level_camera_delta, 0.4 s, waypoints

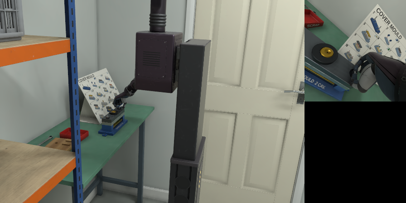R -183 572 1679, -6 100 3, -93 -7 36, 2, tips 12 28 90, 17 49 92, 5 37 59, -8 34 53, -18 33 48. Base. Camera 663, 1 30 96, 100 -4 0

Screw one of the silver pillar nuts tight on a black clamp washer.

R500506500500511500498t507526480i505475479m500500497r500500498l501501497 B500500500
